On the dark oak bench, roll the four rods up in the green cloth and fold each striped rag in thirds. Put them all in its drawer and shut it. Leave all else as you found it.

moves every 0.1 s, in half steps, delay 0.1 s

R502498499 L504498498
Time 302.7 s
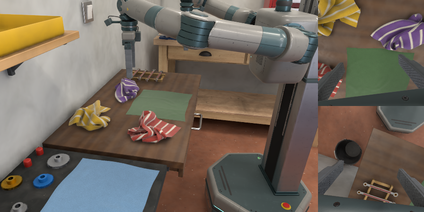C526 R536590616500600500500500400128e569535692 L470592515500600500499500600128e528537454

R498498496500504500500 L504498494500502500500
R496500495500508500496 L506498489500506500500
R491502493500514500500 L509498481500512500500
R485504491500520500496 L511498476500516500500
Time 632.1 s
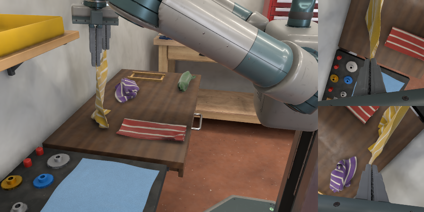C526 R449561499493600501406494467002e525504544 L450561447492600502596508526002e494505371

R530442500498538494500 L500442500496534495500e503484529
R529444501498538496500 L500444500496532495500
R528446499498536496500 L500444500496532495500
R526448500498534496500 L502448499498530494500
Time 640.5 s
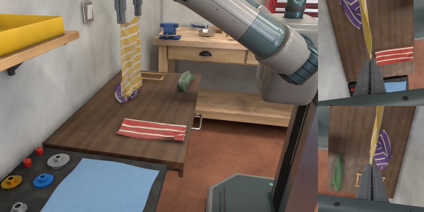C526 R477538544500600500402500521002e548492585 L465538492500600500598500479002e512500427

hold
hold
hold
hold
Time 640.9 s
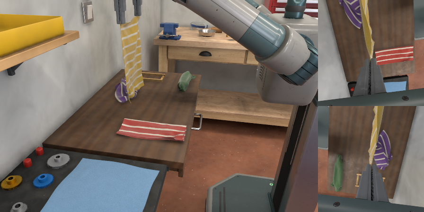C526 R476538543500600500402500521002e548493585 L465539492500600500598500479002e512500427

hold
hold
hold
hold
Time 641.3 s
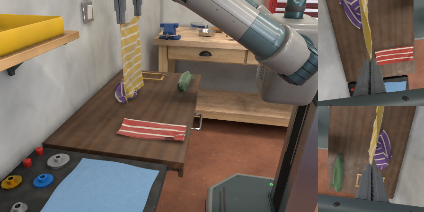C526 R476538543500600500402500521002e548493585 L465539492500600500598500479002e512500427

hold
hold
hold
hold
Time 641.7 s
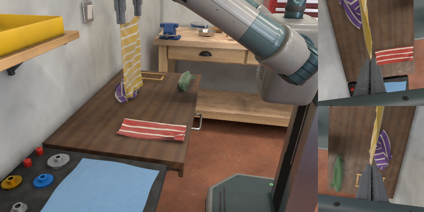C526 R476538543500600500402500521002e548493585 L465539492500600500598500479002e512500427

hold
hold
hold
hold
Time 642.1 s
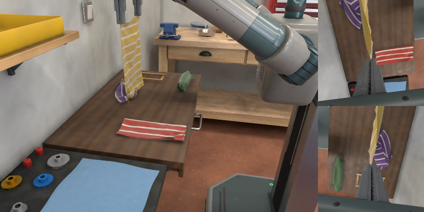C526 R476538543500600500402500521002e548493585 L465539492500600500598500479002e512500427

hold
hold
hold
hold
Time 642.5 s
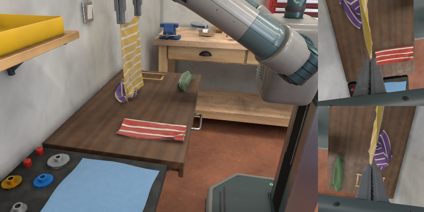C526 R476538543500600500402500521002e548493585 L465539492500600500598500479002e512500427

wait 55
R504504500 L504504500
R506512500 L506512498e501500497
R508522499 L507522497e502498490
R510528498 L510528494e503498486
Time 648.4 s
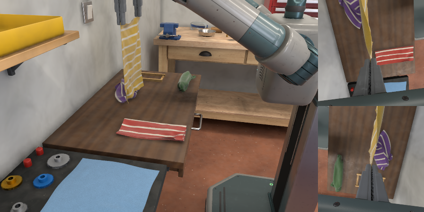C526 R477540543500600500402500520002e548493586 L466541492500600500598500479002e513499426

R512534497 L512532493
R512538497 L512536493
R514540496 L513538495
R514538496 L515538494
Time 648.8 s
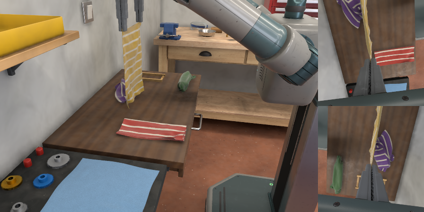C526 R478545543500600500402500521002e548494589 L467546491500600500598500479002e513500423

R518536497 L519536494
R522534495 L524536494
R530534494 L530534494
R534534494 L534534492e499510477
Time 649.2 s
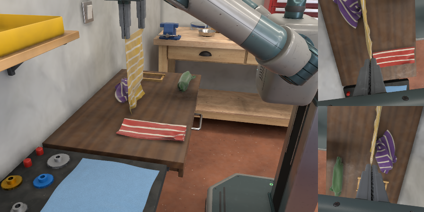C526 R481552542500600500402500521002e549496592 L470552490500600500598500479002e512502418

R541536494 L540534492e502506473
R544534492 L544534490
R550534490 L550534490
R552534489 L552536489
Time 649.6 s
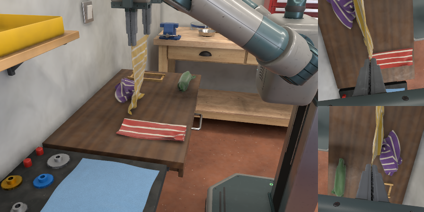C526 R488559541500600500402500521002e551497598 L477559488500600500598500479002e512504412

R554536488e515502524 L554536488
R554536490 L554536490
R554538490 L554536488
R554538490 L554538490
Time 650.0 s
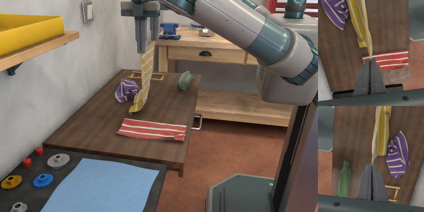C526 R497565539500600500402500521002e554497602 L485565486499600500598501479002e513505406

R554538488 L554540488
R554540488 L554540488
R554542488 L554542488
R556544489 L555544488
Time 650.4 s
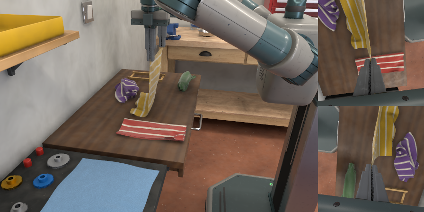C526 R504571537500600500402500521002e555498605 L493571485499600500598500479002e513507403

R556544489e506506515 L556546489
R558546489e505504511 L558546489
R558546489 L558546489
R560546488 L560544488
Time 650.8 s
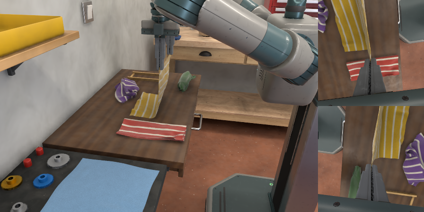C526 R514580535500600500402500521002e557498608 L503580483499600500598500479002e513510399

R558544489 L560544488
R558544489 L558544489
R556542489 L555542488
R556540489 L554540488
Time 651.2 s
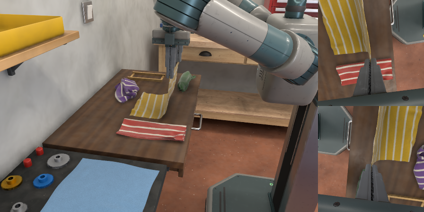C526 R522587534500600500402500521002e557499609 L511587481499600500598500479002e513512397

R554536490e498504501 L554538488
R554536488e497502497 L554536488
R554536490e495500493 L556534489
R556536489 L556534489
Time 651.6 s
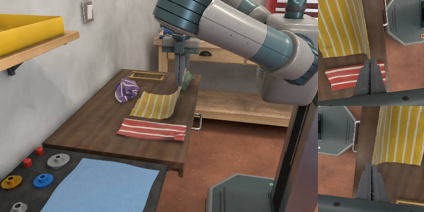C526 R531593532500600500402500521002e556500609 L520594479500600500598500479002e512514396

R556534489 L556534489
R554534490 L556534489
R554532488 L554534488
R550532490 L550532490
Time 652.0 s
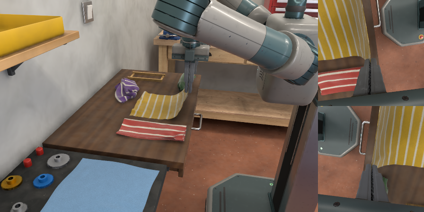C526 R540599530500600500402500521002e555500607 L529599477500600500598500479002e511515396

R548528491 L546528490e495506513
R543524493 L542524491
R536520493 L536520493
R528516495 L530516494
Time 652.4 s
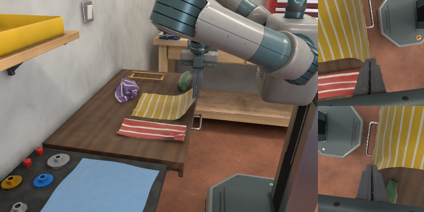C526 R548605528500600500402500521002e553500605 L537605476500600500598500479002e510516399

R520510496
R510504498 L510504498
hold
hold
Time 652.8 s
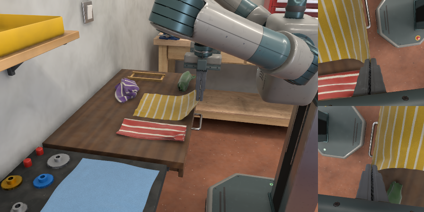C526 R550606528500600500402500521002e552501604 L539606475500600500598500479002e510517399

hold
hold
hold
R501500502e503498501
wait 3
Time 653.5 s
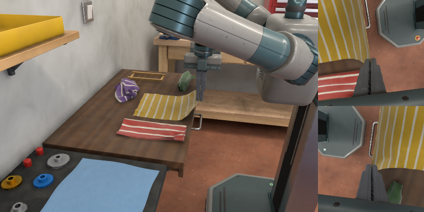C526 R550606528500600500402500521002e552500604 L539606475500600500598500479002e510517399

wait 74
R493500503499500498500 L496500502499500498500
R484502504498500494500 L486502504498500494500
R471504508498500490500 L476504506498500490500
R462504507497500488500 L469506509496500486500
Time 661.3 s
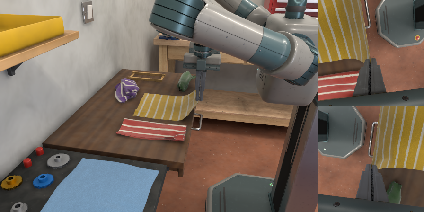C526 R548606528502600499402502520002e552502605 L537606476502600499598498479002e509519399

R454506510498500486500 L463506509496500486500
R451508512497500484500 L461506510496500484500
R451510512496500484500 L459508511496500484500
R453510511496500484500e484536509 L461510510497500484500
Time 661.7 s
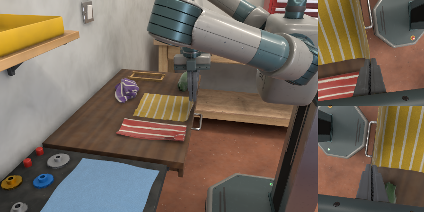C526 R541607530510600498403510520002e550507608 L532608477509600498597490479002e508522398

R456512510496500484500e483536505 L461512510497500484500
R458516509497500484500 L463516509497500484500
R460522508497500484500 L462520507496500484500
R458526509497500484500 L460526508496500484500e485528517
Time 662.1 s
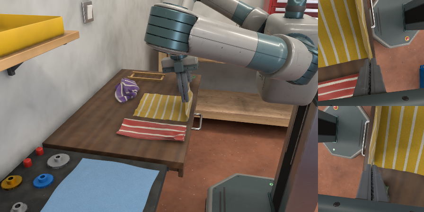C526 R533610532521598495404521520002e547515609 L524610479521598496595479479002e506528399

R460528508496500484500 L461528510496500484500e484532520
R460530508496500484500 L461532510496500484500e483536522
R463532509496500484500 L463532509496500484500e483538522
R463534509497500484500 L462534507497500484500
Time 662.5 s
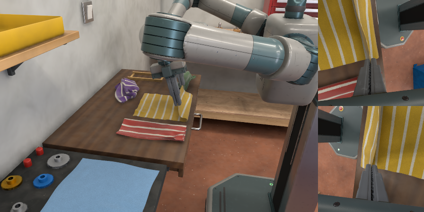C526 R526614533529596494406530519002e544521609 L518614480529596493593470480002e504532402

R466534508498500486500 L464532507498500486500
R468532507498500486500 L468532507496500486500
R472528505497500488500 L473528507497500488500
R476524506497500488500 L476524506497500488500
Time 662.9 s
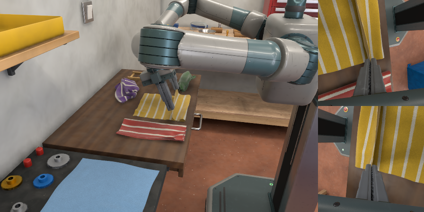C526 R519621534539592492410540519002e539531606 L511621481539592491590460480002e501540407

R478520505498500490500 L481520506498500490500
R482518503498500490500 L483518505498500490500
R484516504498500490500 L484516503497500493500
R486514504499500492500 L486514504499500492500
